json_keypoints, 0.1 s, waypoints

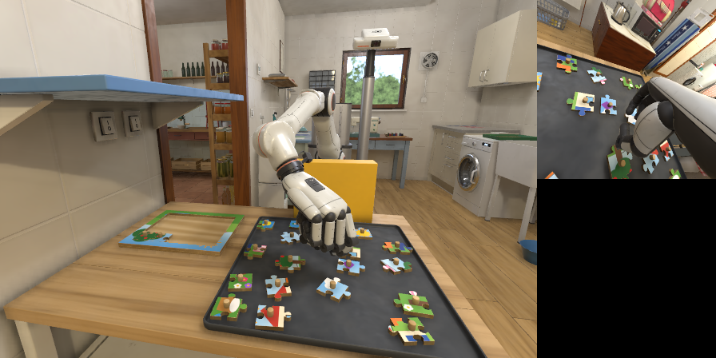R 744 -38 51, 4 3 -100, 58 81 5, 10, tips 24 44 155, 25 89 157, 9 61 105, -14 57 94, -30 56 85. Base. Camera 1304 -63 377, -95 -18 -26, -18 98 -1
{"arm": {"points": [739.1, -42.1, 170.6, 735.0, -50.3, 50.0, 752.4, -25.7, 51.5], "thumb": [24.2, 43.9, 155.0], "index": [24.7, 89.5, 156.6], "middle": [8.9, 61.3, 104.8], "ring": [-13.8, 57.5, 93.6], "little": [-30.1, 55.8, 84.6]}, "base": [0.0, 0.0, 0.000]}

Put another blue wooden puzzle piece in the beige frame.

{"arm": {"points": [742.4, 3.2, 164.2, 738.6, -4.2, 43.6, 756.1, 20.0, 45.2], "thumb": [24.1, 43.0, 154.5], "index": [24.9, 88.6, 156.2], "middle": [8.8, 61.5, 105.2], "ring": [-13.8, 57.5, 93.4], "little": [-30.6, 55.9, 84.1]}, "base": [-0.2, 0.0, 0.000]}
